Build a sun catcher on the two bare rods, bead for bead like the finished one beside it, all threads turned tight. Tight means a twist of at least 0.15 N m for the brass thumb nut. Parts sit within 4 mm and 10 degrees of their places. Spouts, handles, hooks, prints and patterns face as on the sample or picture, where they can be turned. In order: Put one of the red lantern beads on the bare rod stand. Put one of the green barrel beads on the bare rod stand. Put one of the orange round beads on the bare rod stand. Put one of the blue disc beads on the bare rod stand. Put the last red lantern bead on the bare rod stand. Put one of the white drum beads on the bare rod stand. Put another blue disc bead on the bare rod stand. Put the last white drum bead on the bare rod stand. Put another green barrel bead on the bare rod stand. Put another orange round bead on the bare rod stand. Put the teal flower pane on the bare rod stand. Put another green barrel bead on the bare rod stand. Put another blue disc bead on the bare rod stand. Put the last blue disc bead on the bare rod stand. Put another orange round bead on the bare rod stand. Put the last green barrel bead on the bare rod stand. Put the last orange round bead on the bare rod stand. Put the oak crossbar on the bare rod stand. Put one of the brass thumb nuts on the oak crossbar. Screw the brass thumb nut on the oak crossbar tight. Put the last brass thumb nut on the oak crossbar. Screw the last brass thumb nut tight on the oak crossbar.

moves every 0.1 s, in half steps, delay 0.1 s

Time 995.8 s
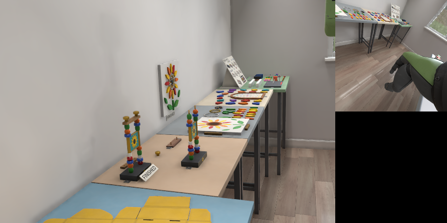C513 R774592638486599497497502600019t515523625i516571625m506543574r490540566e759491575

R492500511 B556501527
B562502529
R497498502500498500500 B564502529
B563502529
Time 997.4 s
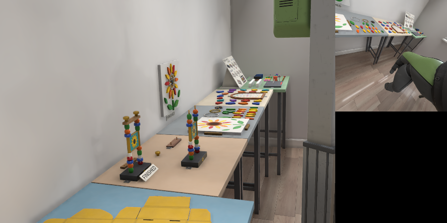C513 R731592699487599494481503598019t515523625i516571625m506543574r490540566e727491633

hold
hold
hold
B500500502
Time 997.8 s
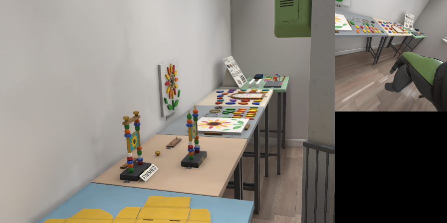C513 R731592699487599494481503598019t515523625i516571625m506543574r490540566e727491633

B500500506
B500500512
B500500519
B500500525
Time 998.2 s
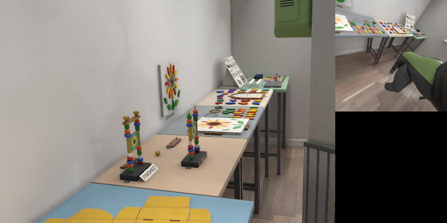C513 R726592703487599494477503597019t515523625i516571625m506543574r490540566e725491636

R497500502 B500500531
B500500536
R498498501 B500500542
B500500547
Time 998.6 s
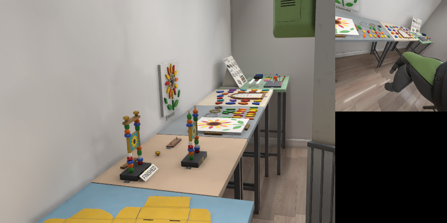C513 R713592711488599493468503595019t515523625i516571625m506543574r490540566e717490646

B500500552
R497500499 B500500557
B500500562
B499500567
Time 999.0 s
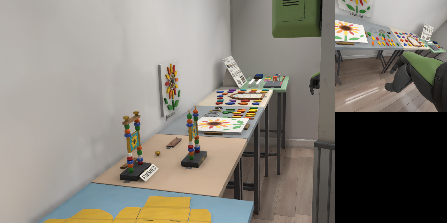C513 R684592725489599490451503587019t515523625i516571625m506543574r490540566e703490660

B499500570
R497498499 B500500574
B500500578
B500500580
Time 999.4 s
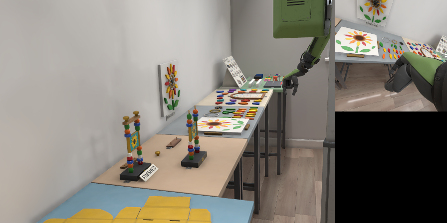C513 R653592733491599489436503577019t515523625i516571625m506543574r490540566e681490674

B500500583
B500500585
B499500587
B499500589
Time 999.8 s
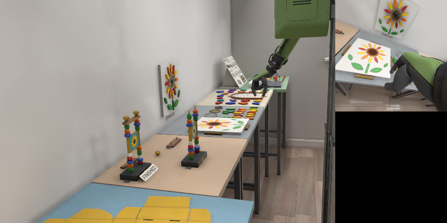C513 R612592735494599487420503559019t515523625i516571625m506543574r490540566e653490684

B500500591
B500500592
R497500499 B500500591
B500500592
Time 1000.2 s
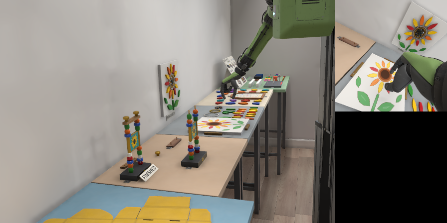C513 R568592726498599486407503537019t515523625i516571625m506543574r490540566e621490688

B500500591
B499500590
B499500589
B500500588
